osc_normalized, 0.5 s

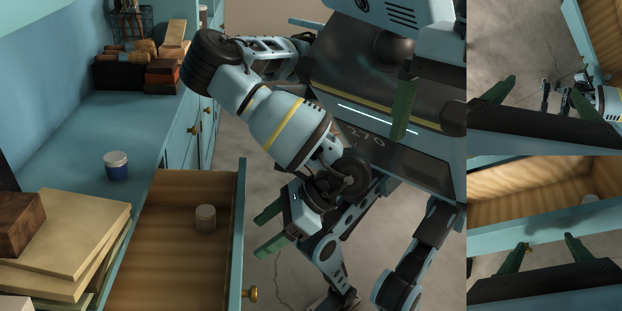R 461 -53 122, 48 -48 -73, -70 -71 1, 78. L 470 218 434, 0 0 -100, 0 -100 0, 110. Camera 886 332 645, -58 -63 -52, -74 67 1

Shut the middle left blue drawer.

[0.276, -0.247, -0.139, 0.002, -0.006, -0.001, -0.43, 0.000, 0.000, 0.000, 0.000, 0.000, 0.000, -1.00]
